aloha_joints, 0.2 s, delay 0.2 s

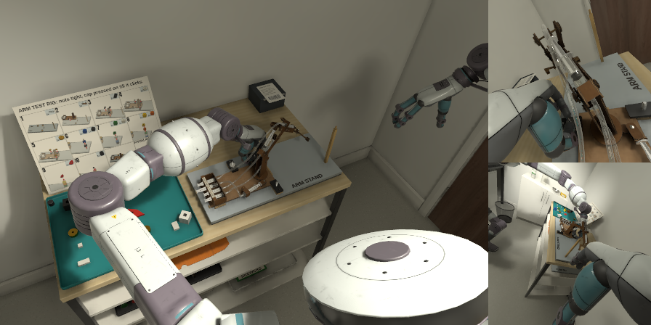R joints -22 127 52 65 149 -82 -83, 805 -449 222, 0 1 -100, 9 100 1, 119, tips 21 -14 152, 30 130 154, 6 130 155. L joints 129 41 -100 90 96 -43 1, 856 83 38, -3 -7 -100, -68 73 -3, 4, tips 25 -39 134, 27 -72 136, 9 -55 80. Torso joints 292. Base. Camera -36 240 1015, 66 -9 -75, -10 -99 4
[2.249, 0.717, -1.747, 1.563, 1.678, -0.758, 0.016, 0.03, 0.025, -0.039, 0.134, 0.027, -0.072, 0.136, 0.009, -0.055, 0.080, -0.393, 2.218, 0.913, 1.132, 2.594, -1.434, -1.445, 1.00, 0.021, -0.014, 0.152, 0.030, 0.130, 0.154, 0.006, 0.130, 0.155, 0.292, 0.000, 0.000, 0.000]

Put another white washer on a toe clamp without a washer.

[2.249, 0.717, -1.747, 1.563, 1.677, -0.758, 0.016, 0.05, 0.025, -0.037, 0.134, 0.026, -0.076, 0.136, 0.009, -0.055, 0.082, -0.393, 2.218, 0.913, 1.132, 2.594, -1.434, -1.446, 1.00, 0.021, -0.014, 0.152, 0.030, 0.130, 0.154, 0.006, 0.130, 0.155, 0.292, 0.000, 0.000, 0.000]
